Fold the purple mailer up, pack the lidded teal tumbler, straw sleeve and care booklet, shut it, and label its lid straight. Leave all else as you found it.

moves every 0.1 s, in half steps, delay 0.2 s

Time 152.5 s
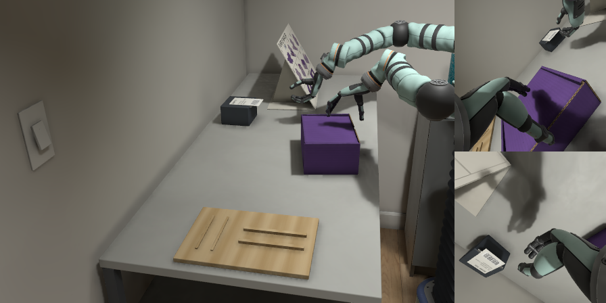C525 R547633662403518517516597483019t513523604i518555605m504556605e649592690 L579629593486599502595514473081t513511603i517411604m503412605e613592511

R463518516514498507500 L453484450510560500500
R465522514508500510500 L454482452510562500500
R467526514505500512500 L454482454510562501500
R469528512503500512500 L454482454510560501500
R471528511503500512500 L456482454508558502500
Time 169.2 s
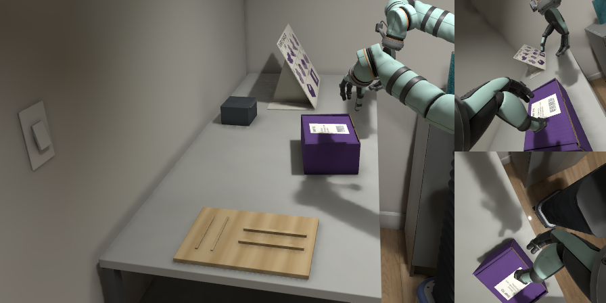C525 R600611614418557495557582497045t512511604i518568605m504568605e646569682 L577612567503597525526524406045t513490604i518432605m504432605e623597479

hold
hold
hold
hold
hold
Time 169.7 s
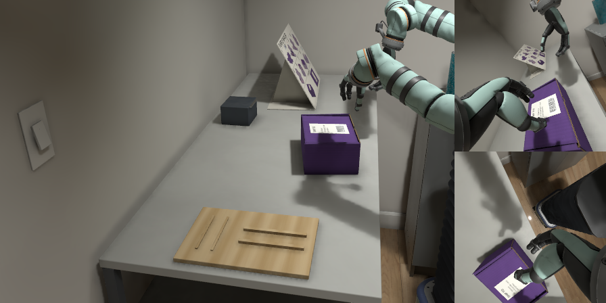C525 R600611614418557495557582497045t512511604i518568605m504568605e646569682 L577612567503597525526524406045t513490604i518432605m504432605e623597479

done
